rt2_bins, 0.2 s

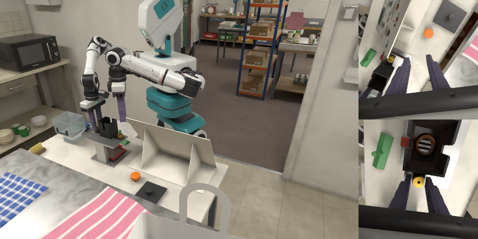R 493 -32 155, 0 0 -100, 91 41 0, 32. L 469 229 317, 0 0 -100, 53 85 0, 36. Base. Camera 889 1083 810, -57 -66 -48, -76 66 0

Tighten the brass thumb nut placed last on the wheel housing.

0 128 128 128 128 128 214 192 128 128 128 128 128 128 182 128 128 128
